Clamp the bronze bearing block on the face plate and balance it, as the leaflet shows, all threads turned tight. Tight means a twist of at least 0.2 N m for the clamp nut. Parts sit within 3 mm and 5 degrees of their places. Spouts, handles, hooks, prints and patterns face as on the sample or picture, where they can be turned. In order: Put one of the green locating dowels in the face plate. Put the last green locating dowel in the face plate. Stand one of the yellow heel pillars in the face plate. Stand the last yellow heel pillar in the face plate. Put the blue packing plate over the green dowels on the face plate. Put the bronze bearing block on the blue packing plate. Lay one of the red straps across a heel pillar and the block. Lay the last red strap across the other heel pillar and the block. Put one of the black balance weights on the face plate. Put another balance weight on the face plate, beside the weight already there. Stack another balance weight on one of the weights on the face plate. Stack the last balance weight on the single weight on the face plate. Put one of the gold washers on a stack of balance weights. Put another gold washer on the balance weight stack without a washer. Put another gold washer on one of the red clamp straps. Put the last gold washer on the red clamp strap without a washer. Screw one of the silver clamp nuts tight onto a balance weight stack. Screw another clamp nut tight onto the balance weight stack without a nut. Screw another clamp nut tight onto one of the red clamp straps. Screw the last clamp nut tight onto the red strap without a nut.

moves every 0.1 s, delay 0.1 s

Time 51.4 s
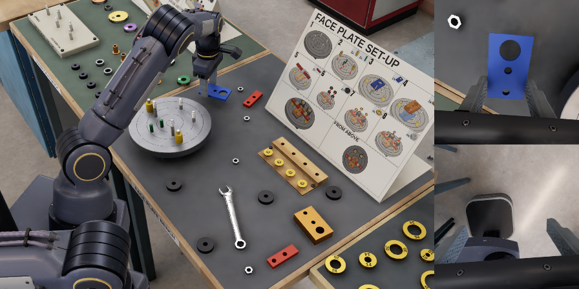C545 R462686334500600500463500407110e384632334 L490745562500600500460500408051e469653495

L478458472500483499500e470464474
L472468464500478500500
L468474459500475500500
L468479458499475500500e427468488
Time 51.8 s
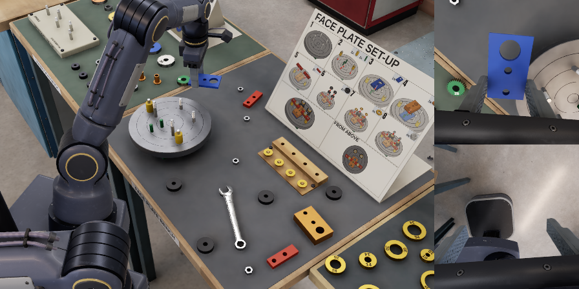C545 R462686333500600500463500407110e384632334 L479731548500600501489501401051e451637483

L470483461498477500500e409479506
L470483461499477500500
L469480461500476500500
L468479458500474500500e422507495
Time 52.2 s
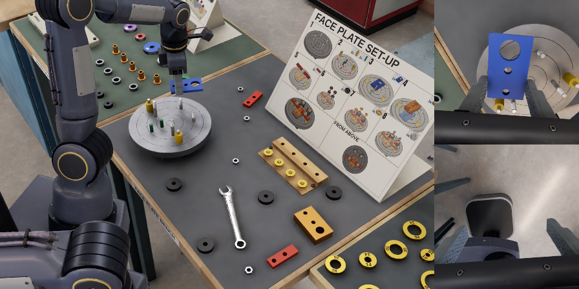C545 R462686334500600500463500407110e384632334 L467724532500600500523500403051e411633488

L468480458500474500500
L473490463500478500500
L479503473500483500500
L487515483500489501500
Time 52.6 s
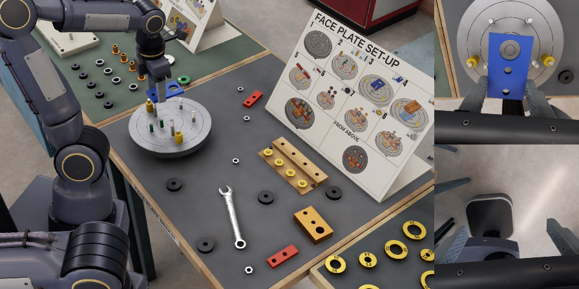C545 R461686333500600500463500407110e384632334 L456719518501600500550500413051e394635482

L493521490500494501500
L497524496500498500500
L499525499
L499524500
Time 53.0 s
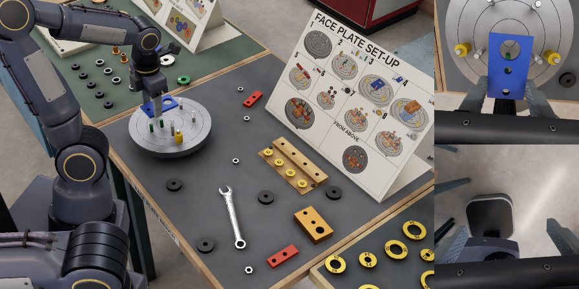C545 R462686333500600500463500407110e384632334 L454729515500600500557500418051e393634480

L500522500
L499515500
hold
hold
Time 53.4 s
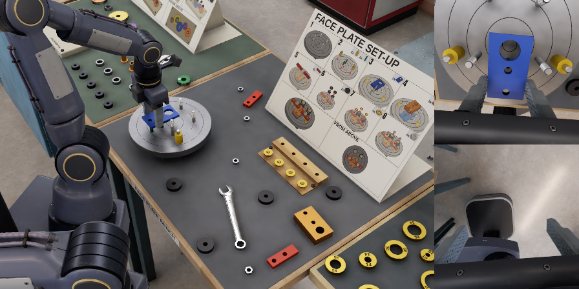C545 R462686333500600500463500407110e384632334 L454737515500600500557500418051e400633482

L500499500
L500503500
L500506500
L500507500
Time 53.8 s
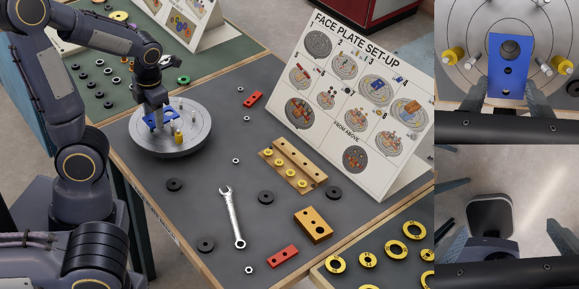C545 R462686333500600500463500407110e384632334 L454739515500600500557500418051e401633482

L500507500
hold
hold
L499499500
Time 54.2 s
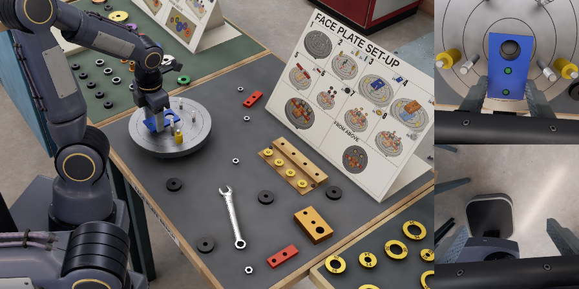C545 R462686333500600500463500407110e384632334 L454741515500600500557500418051e403632482

hold
L499500500
L500505500
L500511499
L500511499
L499508500
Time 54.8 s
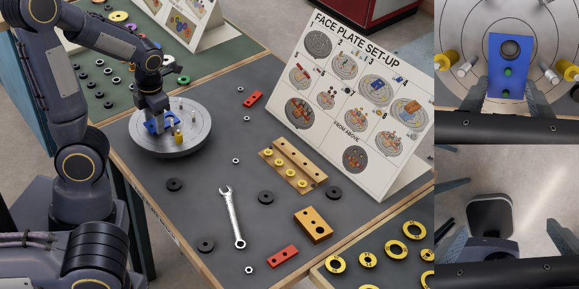C545 R462686333500600500463500407110e384632334 L454743515500600500557500418051e406632483

hold
hold
hold
L499500500500500500510
L499500500500500500508
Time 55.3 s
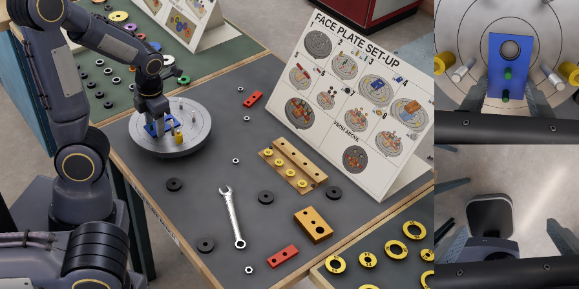C545 R462686333500600500463500407110e384632334 L454746515500600500557500418051e408632483

hold
hold
hold
hold
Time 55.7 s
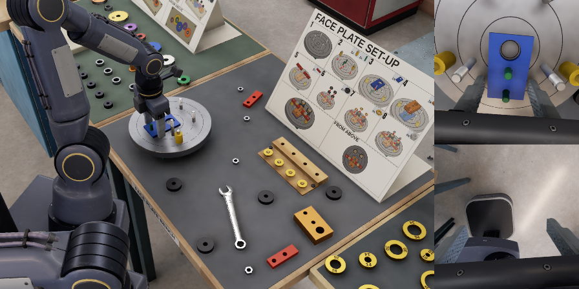C545 R462686333500600500463500407110e384632334 L454746515500600500557500418059e408632484

L500500500
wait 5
L500500500
hold
hold
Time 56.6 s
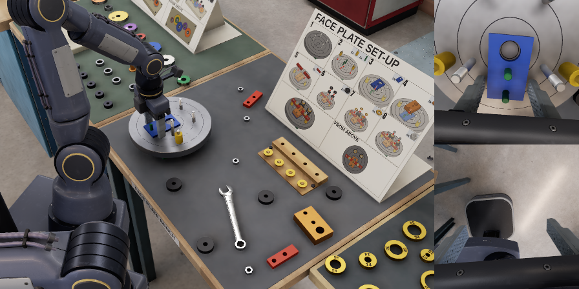C545 R462686333500600500463500407110e384632334 L454746515500600500557500418059e409632484

L499500500
hold
L499498500
L500488500
L500475500
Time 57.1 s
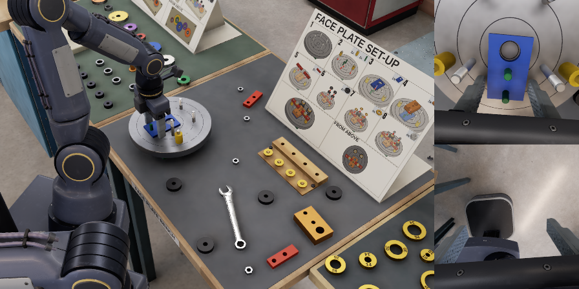C545 R462686333500600500463500407110e384632334 L454745515500600500557500418059e409632484

L500459499
L503448497500502500507
L512453490500506500500
L524467482500512500500
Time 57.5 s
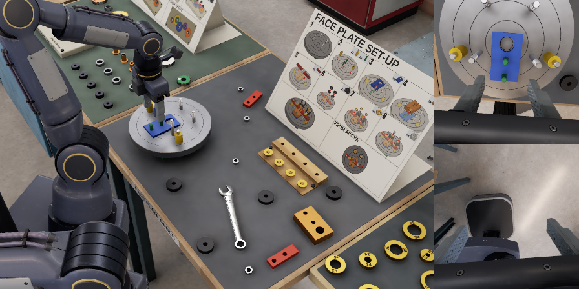C545 R461686333500600500463500407110e384632334 L456726513500600501553500416059e393634480

L537486474499518500500
L546500467499523500500
L550507464500525500500
L550508463500525500500
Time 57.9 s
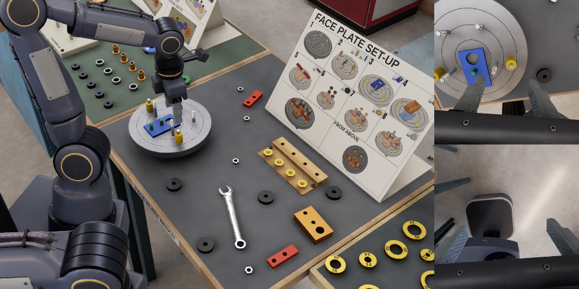C545 R462686333500600500463500407110e384632334 L474723501500600500526500403060e404633485

L550508463500525500500
L550508464500525499500
L550508464499525499500
L549507464499525499500
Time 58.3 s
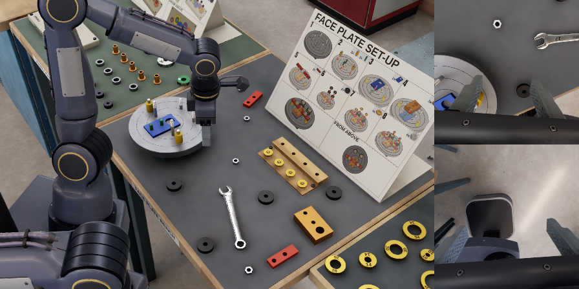C545 R462686333500600500463500407110e384632334 L495727485499600500489500401066e426632485

L549507464500525499500
L549507465500525499500
L549507465500525500500
L549507465500524500500
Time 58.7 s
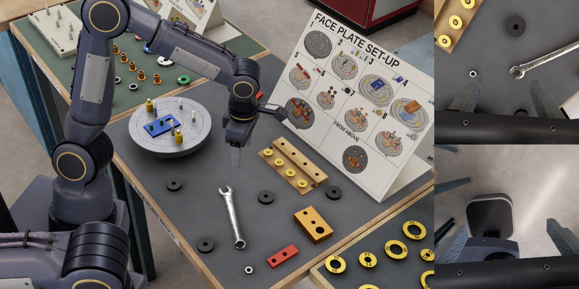C545 R462686333500600500463500407110e384632334 L514730472500600500458500409066e443633481

L549508464499524499500
L549508465499525499500
L549508466500525499500
L547509466500524499500
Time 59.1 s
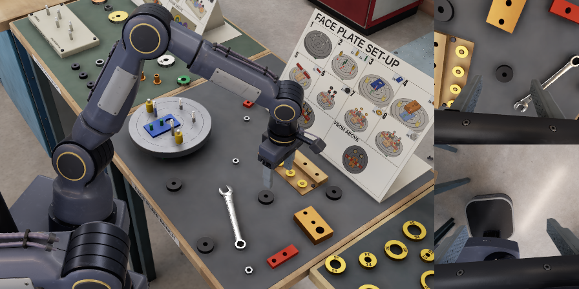C545 R462686333500600500463500407110e383632334 L537734454499600500426500433066e468643471

L538514472500519499500
L527520481500513499500
L515523491500508499500
L506522496
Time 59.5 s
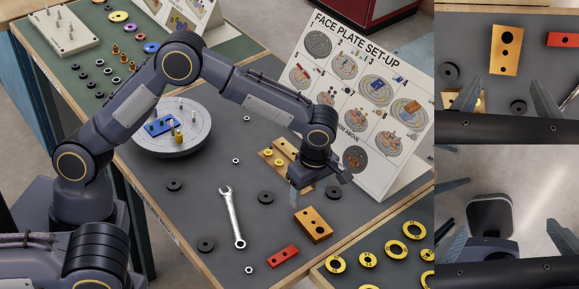C545 R462686333500600500463500407110e383632334 L550742445499600500413500451066e481653465

L501513499
hold
L499500501500500500500
hold
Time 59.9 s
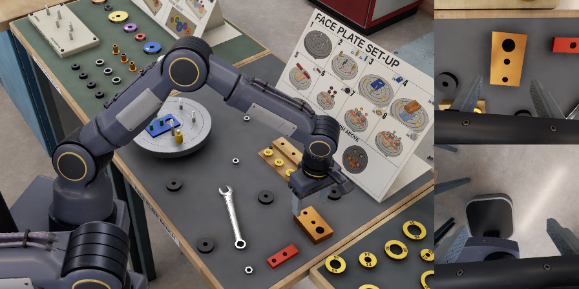C545 R462686333500600500463500407110e383632334 L551746445500600500412500452066e482654464

L499501501
L499508501
L499517501
L499524501
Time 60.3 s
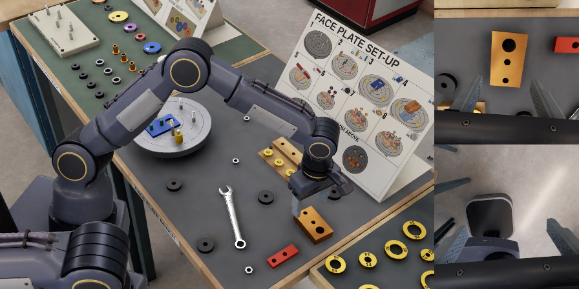C545 R462686333500600500463500407110e383632334 L551749445500600500412500452066e483655464

L500524501
L499520500
L499514500
L499507500
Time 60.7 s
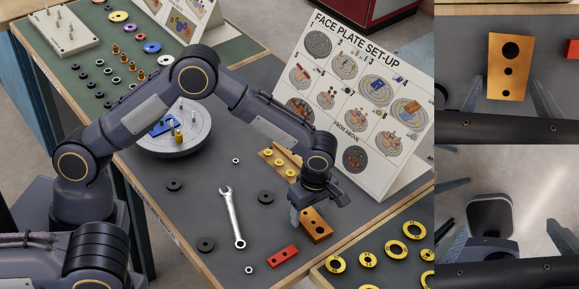C545 R462686333500600500463500407110e383632334 L551758445500600500412500452066e486658464

hold
hold
L499499500500500500460
L499499500500500500460
L499499500500500500460
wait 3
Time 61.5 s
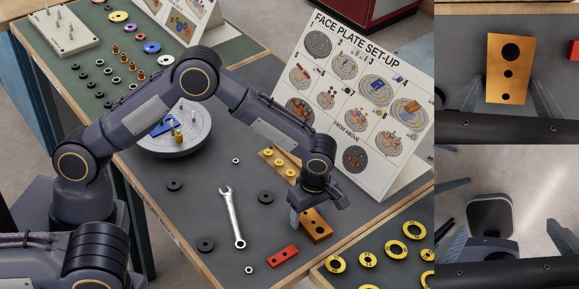C545 R462686333500600500463500407110e383632334 L551759445500600500412500452064e487659464

L499499500500500499460
L499499500500500499490
L499499500500500500490
L499499500500500500490
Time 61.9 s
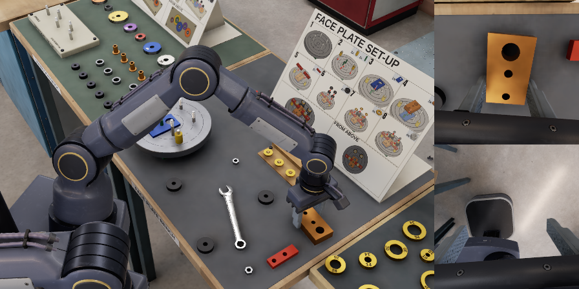C545 R462686333500600500463500407110e383632334 L551759445500600500412500452052e486659464

hold
hold
hold
hold
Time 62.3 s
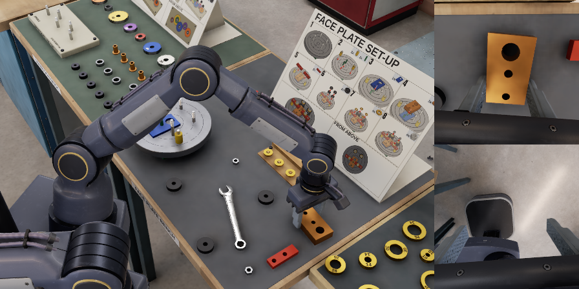C545 R462686333500600500463500407110e383632334 L551759445500600500412500452052e487659464

L498488501
L495476503500499500500
L487462509499494499500
L475456516499488499500
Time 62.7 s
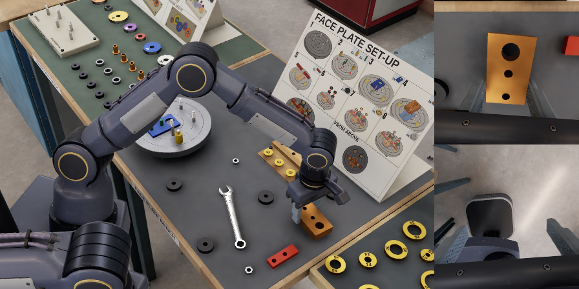C545 R462686333500600500463500407110e383632334 L549754446499600501413500450052e485657464

L464463525499482499500
L455474531500478500500
L451482535500476500500
L453482533500477500500
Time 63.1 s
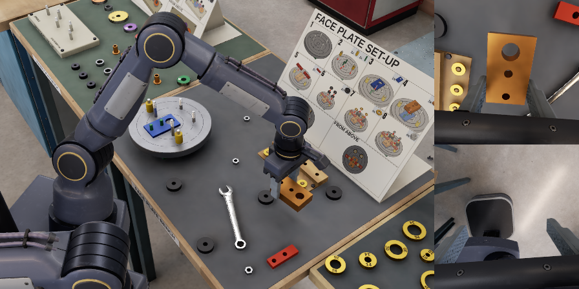C545 R462686333500600500463500407110e383632334 L531740459500600500433500426052e465641473

L452482534500477500500
L451483534500476500500
L451483534500476499500
L452483533499476499500
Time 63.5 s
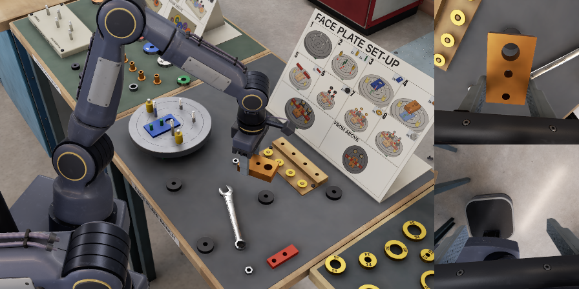C545 R462686333500600500463500407110e383632334 L511734474500600500462500407052e445634480

L452483534500476500500
L451483535500476500500
L451482535500476500500
L451482535500476500500
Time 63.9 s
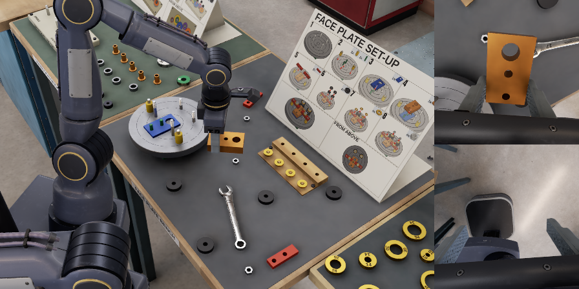C545 R462686333500600500463500407110e383632334 L494729486500600500492500400052e428632485

L451482535500476500500
L452483534500477500500
L452483534500477500500
L451484535501476500500e454508490
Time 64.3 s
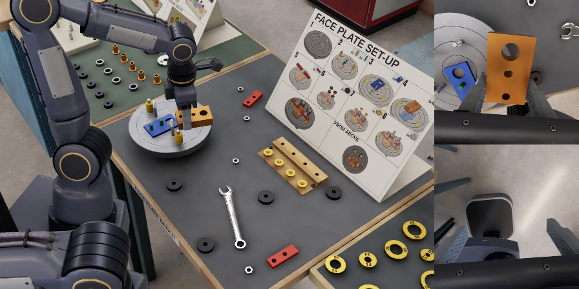C545 R462686333500600500463500407110e384632334 L471722502499600499530499405052e401634485

L455490532501478499500
L463499526501482499500
L475509518501488500500
L485517512501493500500
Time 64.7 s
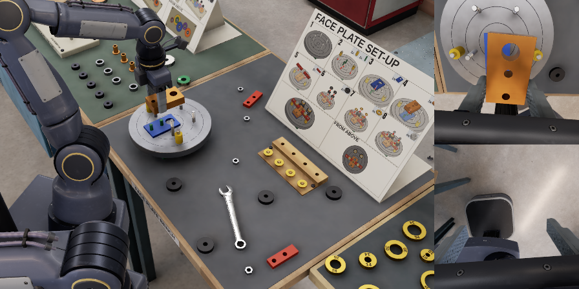C545 R461686333500600500463500407110e384632334 L455723513500600500554500416052e390636481

L493522506501497500500
L497524502
L499522501
L500519500
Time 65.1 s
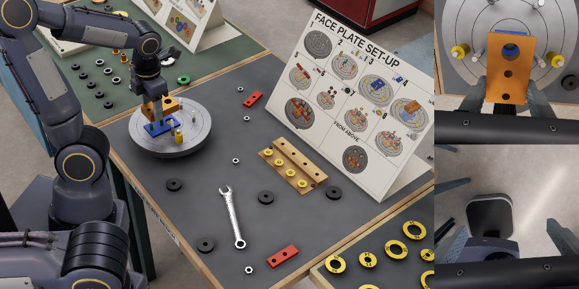C545 R462686333500600500463500407110e384632334 L454734515500600500557500418052e396634482

L500509500
hold
L499497500
hold
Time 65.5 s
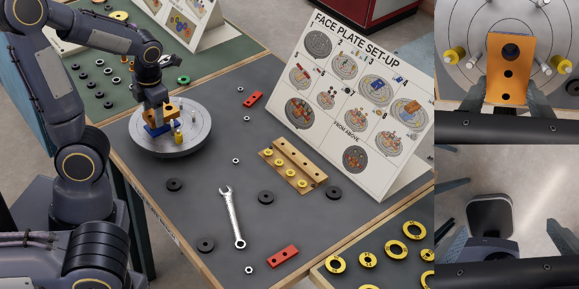C545 R462686333500600500463500407110e384632334 L454737515500600500557500418052e399633482

hold
L500500499500499499500
L500503499
L499505499
L499505500
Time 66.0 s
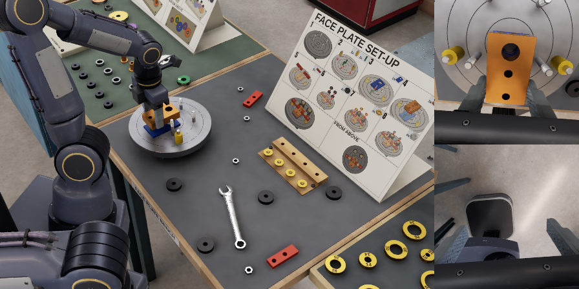C545 R462686333500600500463500407110e384632334 L454738515500600500557500418052e400633483

L499502500
hold
hold
L500501500
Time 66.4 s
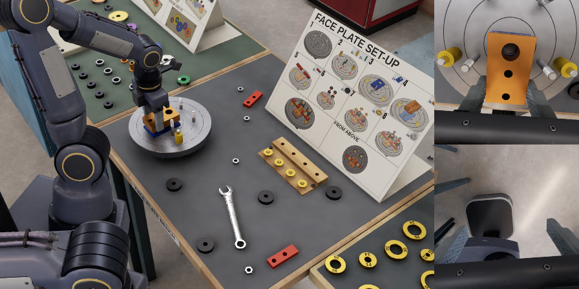C545 R462686333500600500463500407110e384632334 L454740515500600500557500418052e401633483

L500504500
L500505500
L499503500
L499501500
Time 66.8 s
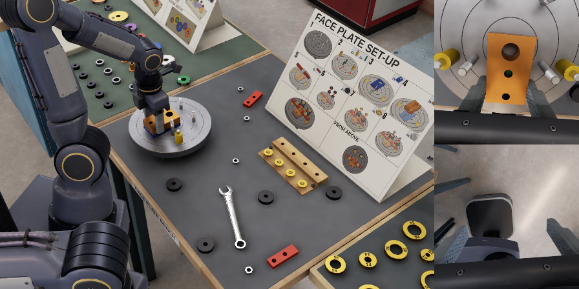C545 R462686333500600500463500407110e384632334 L454743515500600500557500418052e404632484

hold
hold
L499501500500500500510
L499501500500500500507
hold
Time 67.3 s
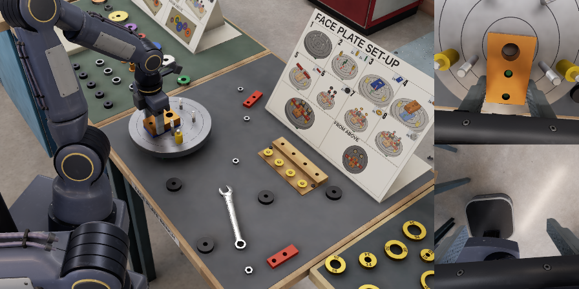C545 R462686333500600500463500407110e384632334 L454743515500600500557500418052e405632484

hold
hold
L500499499
hold
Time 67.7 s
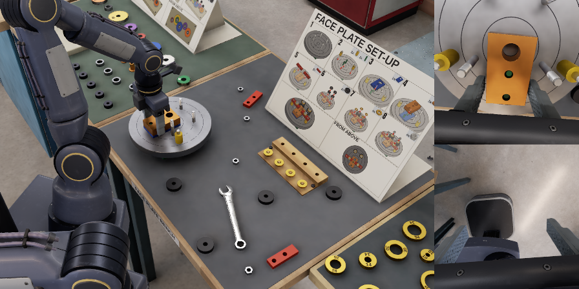C545 R462686333500600500463500407110e384632334 L454743515500600500557500418059e405632484

hold
hold
L499489500
L499477500
L500462499
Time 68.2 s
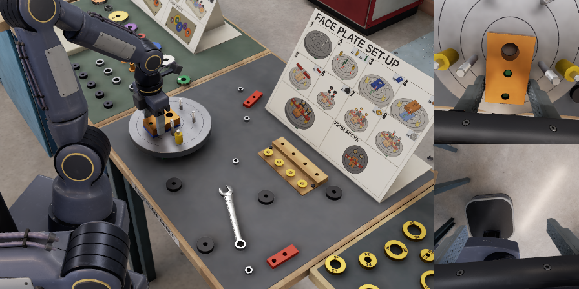C545 R462686333500600500463500407110e384632334 L454742515500600500557500418059e403632483

L503454496500500500479
L510459487
L518471477
L528488467
